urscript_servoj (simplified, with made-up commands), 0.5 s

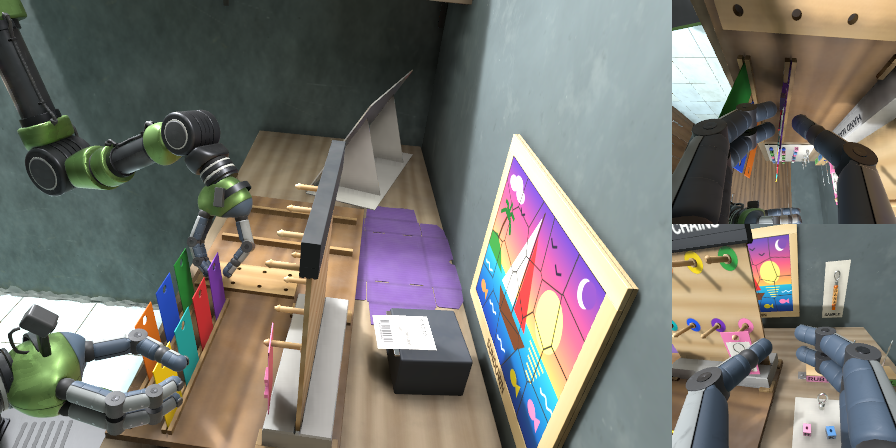R joints 60 -3 115 89 -99 24, 481 -458 201, 100 -3 -9, -3 -100 0, 22, tips 0 -20 145, 12 19 147, -12 19 146. L joints -30 13 108 12 -71 -153, 508 -123 100, -9 -50 -86, 97 -25 4, 15, tips 0 16 145, 12 -15 147, -12 -15 147. Torso joints 585. Base. Camera 565 -845 614, 16 85 -50, 99 -13 9
right: servoj([1.0436, -0.0585, 2.0060, 1.5596, -1.7292, 0.4250])
right: rq_move(211)
right: set_thumb([0.000, -0.020, 0.145])
right: set_index([0.012, 0.019, 0.147])
right: set_middle([-0.012, 0.019, 0.146])
left: servoj([-0.5166, 0.2232, 1.8767, 0.2068, -1.2372, -2.6652])
left: rq_move(225)
left: set_thumb([0.000, 0.016, 0.145])
left: set_index([0.012, -0.015, 0.147])
left: set_middle([-0.012, -0.015, 0.147])
set_torso([0.585])
set_base([0.000, 0.000, 0.0000])

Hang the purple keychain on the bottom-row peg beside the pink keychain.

right: set_thumb([0.000, -0.020, 0.146])
left: servoj([-0.5206, 0.2190, 1.8772, 0.1990, -1.2294, -2.6669])
left: rq_move(254)
left: set_thumb([0.000, 0.008, 0.146])
left: set_index([0.012, -0.007, 0.147])
left: set_middle([-0.012, -0.008, 0.147])
set_base([0.000, 0.000, -0.0002])
